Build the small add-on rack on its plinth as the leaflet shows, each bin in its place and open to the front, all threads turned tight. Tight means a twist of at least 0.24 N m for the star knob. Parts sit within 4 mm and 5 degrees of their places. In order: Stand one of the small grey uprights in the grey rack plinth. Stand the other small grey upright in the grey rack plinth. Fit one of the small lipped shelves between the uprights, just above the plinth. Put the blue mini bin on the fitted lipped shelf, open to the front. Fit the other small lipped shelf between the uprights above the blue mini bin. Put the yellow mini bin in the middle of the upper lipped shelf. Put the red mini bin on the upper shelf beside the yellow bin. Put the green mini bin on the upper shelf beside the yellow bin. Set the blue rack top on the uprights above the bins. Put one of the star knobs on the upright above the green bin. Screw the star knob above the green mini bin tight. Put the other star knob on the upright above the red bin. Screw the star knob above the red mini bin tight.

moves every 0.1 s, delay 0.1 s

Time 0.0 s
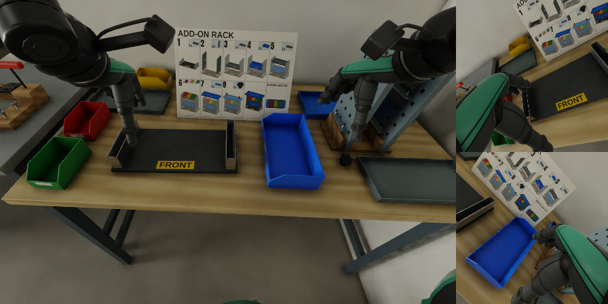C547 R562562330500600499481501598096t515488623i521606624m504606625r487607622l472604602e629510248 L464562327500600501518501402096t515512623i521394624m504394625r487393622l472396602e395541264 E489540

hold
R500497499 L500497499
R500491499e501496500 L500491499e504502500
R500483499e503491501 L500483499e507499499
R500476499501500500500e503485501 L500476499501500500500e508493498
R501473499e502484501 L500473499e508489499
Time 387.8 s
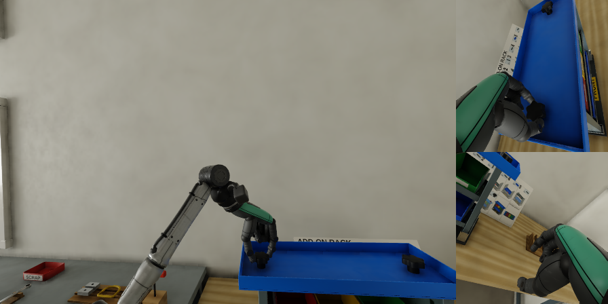C499 R622583285512594531535467588033t515514625i515580625m506543574r490540566l479539560e615541164 L523561371500600501407501462018t514475624i515430626m506455570r490458562l478459556e453571326 E530495

Lt496482496i505517495
Lt497480497i504518496
Lt499480498i503518496
Lt500480498i500518496
Lt503481497
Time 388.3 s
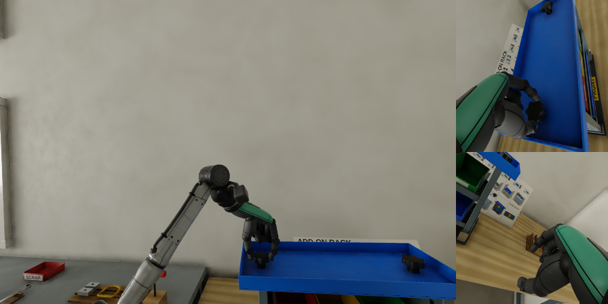C499 R622582285512594531535467587033t515514625i515580625m506543574r490540566l479539560e615541164 L523561371500600501407501462012t502472624i528435626m506455570r490458562l478459556e453571326 E530495

Lt496498500i504501500
Lt495501500i505498500
Lt498503500i503496500
Lt505507500i495492500
Lt514509500i486491500
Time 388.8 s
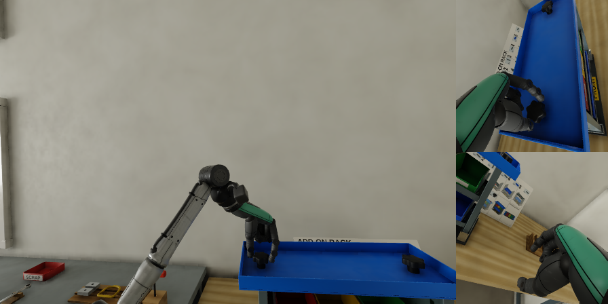C499 R622583285512594531535467588033t515514625i515580625m506543574r490540566l479539560e615541163 L523561371500600501407501462010t495470624i535436626m506455570r490458562l478459556e453571326 E530495

Lt519508500i481493500
Lt516503499i486498499
Lt510495499i494505499
L500500500t503487497i500513498
Lt501483497i502517497
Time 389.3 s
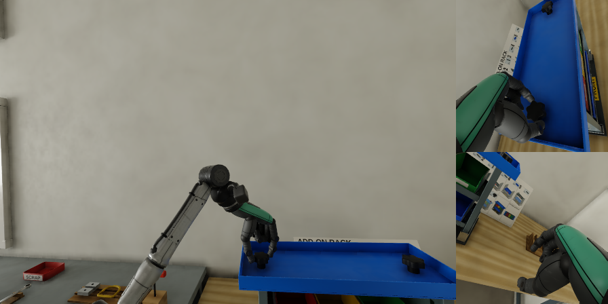C499 R622582285512594531535467588033t515514625i515580625m506543574r490540566l479539560e615541164 L523561371500600501407501462021t517478624i515427625m506455570r490458562l478459556e453571326 E530495

Lt497485497i502517497
Lt496485497
Lt495485496i504517496
Lt495483496i505517495
Lt495482496i506517495
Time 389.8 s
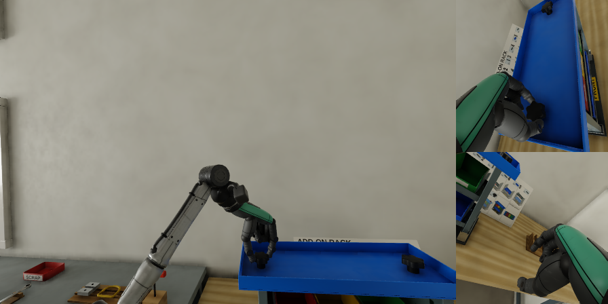C499 R622583285512594531535467587033t515514625i515580625m506543574r490540566l479539560e615541164 L523561371500600501407501462018t514476624i516430626m506455570r490458562l478459556e453571326 E530495

Lt496481497i505518496
Lt498479497i504518496
Lt499479498i501518496
Lt502480497i499518495
Lt495496500i504503500
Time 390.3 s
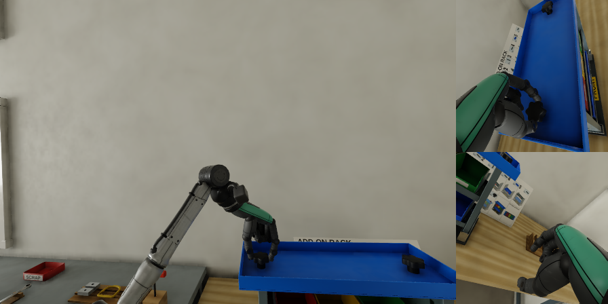C499 R622582285512594531535467587033t515514625i515580625m506543574r490540566l479539560e615541164 L523561371500600501407501462011t502472625i529435626m506455570r490458562l478459556e453571326 E530495

Lt494499499i505499499
Lt495501499i503498500
Lt502504500i498494500
Lt510508500i489491500
Lt518509500i483491500
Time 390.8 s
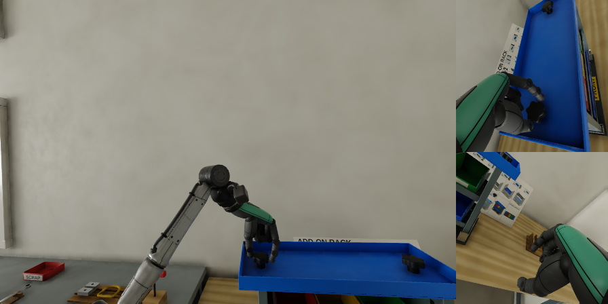C499 R622583285512594531535467588033t515514625i515580625m506543574r490540566l479539560e615541163 L523561371500600501407501462011t496471624i534434626m506455570r490458562l478459556e453571326 E530495

Lt518507500i483495500
Lt512499499i490502500
Lt506489498i498511499
Lt502483497i502517497
Lt497483497i502518497
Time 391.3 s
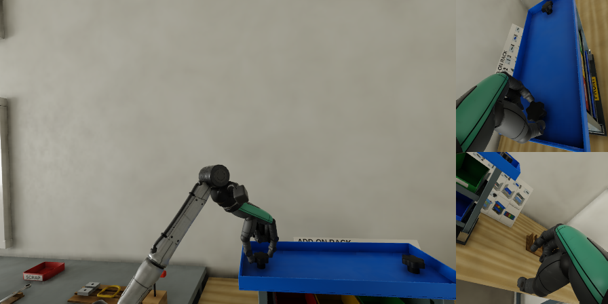C499 R622583285512594531535467588033t515514625i515580625m506543574r490540566l479539560e615541163 L523561371500600501407501462022t517478624i514427626m506455570r490458562l478459556e453571326 E530495

Li502517496
Lt496484496i504517496
Lt495483496i505518495
Lt494482496i506519495
Lt494480496i506519495
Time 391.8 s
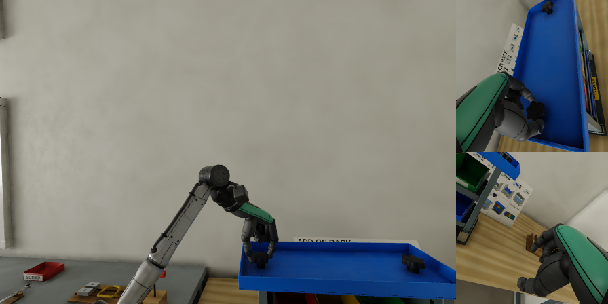C499 R622583285512594531535467588033t515514625i515580625m506543574r490540566l479539560e615541164 L523561371500600501407501462020t514477624i517429626m506455570r490458562l478459556e453571326 E530495

Lt494479496i505520495
Lt495478497i503521495
Lt496478497
Lt499482498i498513497
Lt496487498i499506499
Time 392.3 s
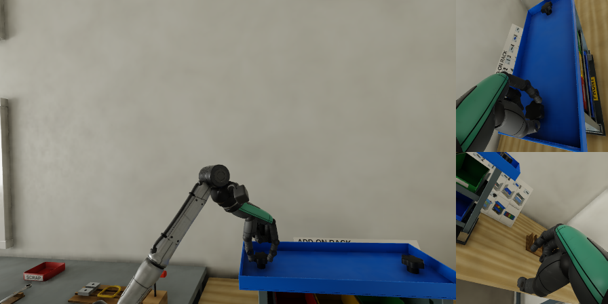C499 R622582285512594531535466587033t515514625i515580625m506543574r490540566l479539560e615541164 L523560370500600501407501462012t507474626i529438625m506455570r490458562l478459556e453571327 E530495

Lt490494498i504499500
Lt487496497i505496500
Lt491499497i501494500
Lt504504498i493491500
Lt515508500i486491500
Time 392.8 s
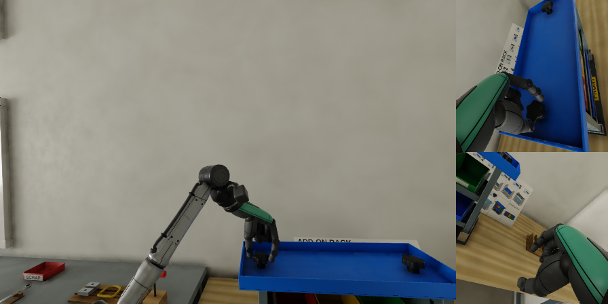C499 R622583285512594531535467588033t515514625i515580625m506543574r490540566l479539560e615541164 L523561371500600501407501462011t496471624i534435625m506455570r490458562l478459556e453571326 E530495

Lt517507500i484493500
Lt499499500i501501500
Lt503500500i497500500m500501503r500500502l500500501
Lt505501500i496499500m500501504r500502504l501501503
Lt509502500i494499500m500501504
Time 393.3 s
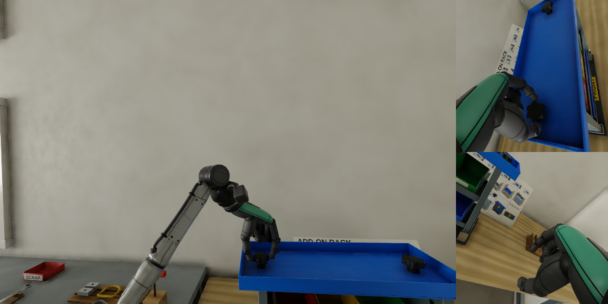C499 R622582285512594531535467588033t515514625i515580625m506543574r490540566l479539560e615541164 L523561371500600501407501462022t507479624i523427626m506456571r490458563l478459556e453571326 E530495

Lt505505500i496496500r500500502l501501503
Lt501504500r500500501
hold
hold
L500500500500496500500
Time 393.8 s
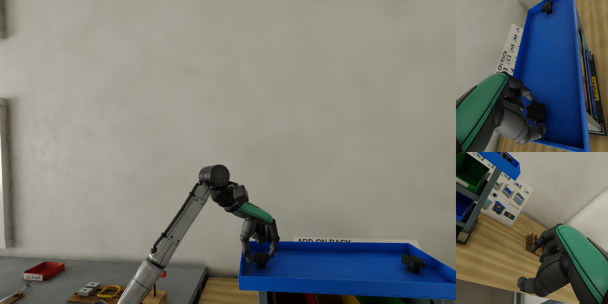C499 R622582285512594531535467588033t515514625i515580625m506543574r490540566l479539560e615541164 L523561371500600501407501462029t515483624i515423626m506457574r490460567l479461560e453571326 E530495

L499501501499491500500
L499501501499489500500
L499500500499489499500
L500500500500493499500
L500500500500497500500
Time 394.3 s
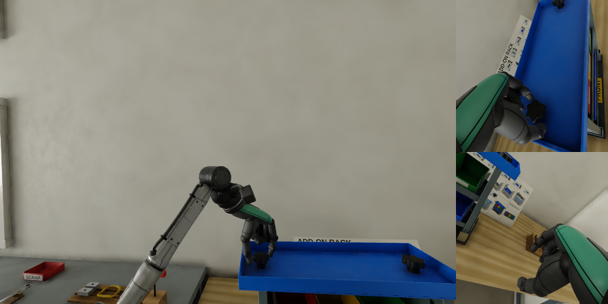C499 R622583285512594531535467588033t515514625i515580625m506543574r490540566l479539560e615541164 L523561371501600500413501450029t515484624i515423626m506457574r490460567l479461560e452572326 E530495

hold
hold
Lt500495500i500505500
Lt500494500i500506500
Li500506500
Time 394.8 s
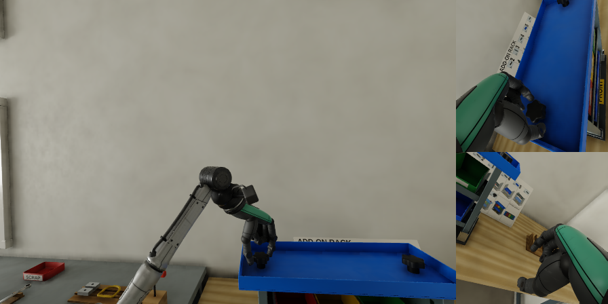C499 R622583285512594531535467588033t515514625i515580625m506543574r490540566l479539560e615541163 L523561371501600500415501448025t515481624i515425626m506457574r490460567l479461560e452572326 E530495

Lt500496500i500507500
Lt500496500i500507500
Li500502499
Lt500490498i501513497m500500499r500500499l500500499
Lt502473491i504529489m500500497r500500497l500500497
Lt504460483i507542480
Lt505458481i509543478m500500497r500500497l501500497
Li509543478m500500497r500500497l501499498
Lm500500497r500500497l501499498
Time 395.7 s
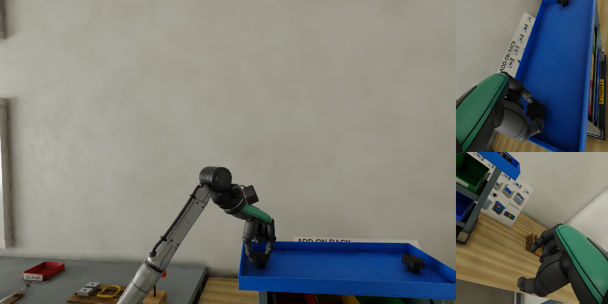C499 R622583285512594531535467588033t515514625i515580625m506543574r490540566l479539560e615541163 L523561371501600500415501448016t515475624i515431625m506457571r490460564l479461557e452572326 E530495

Lm500500497r500500497l500500498
Lm500500497r500500497l500500498
L500500500500501500500
L500500500500504500500m500500497r500499497l500499498
L500499500500508500500
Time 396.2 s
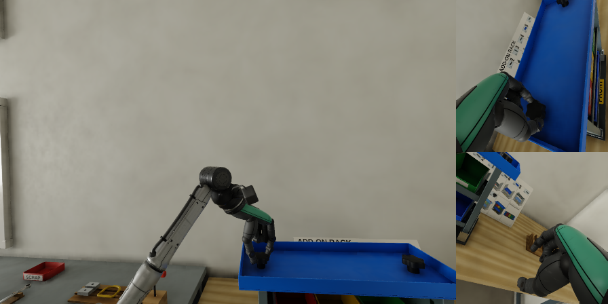C499 R622583285512594531535467588033t515514625i515580625m506543574r490540566l479539560e615541164 L523561371501600500414501448015t516474624i515431625m506457567r491460559l479460553e452572326 E530495

L500499500500511500500
L500500500500512500500i509544477m500499498r499499499l500499499
L500499499500512500500
L501499499500513500500t500460481m500499499r499499499
L501499498500513500500
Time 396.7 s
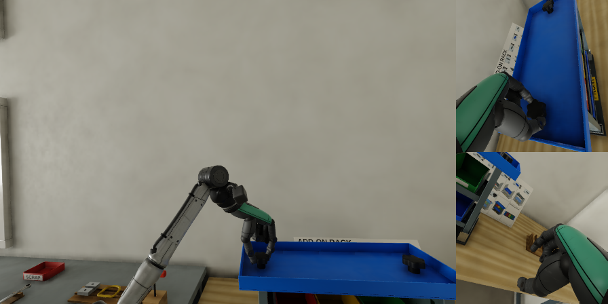C499 R622582285512594531535467588033t515514625i515580625m506543574r490540566l479539560e615541163 L523561371501600500407500464016t520474624i514431625m506456563r490459557l478458551e453571326 E530495

L501499498500512499500
L501499498500509499500t496460481r500498499
L501499498500507500500
L501499497500505500500
L501499497500505500500
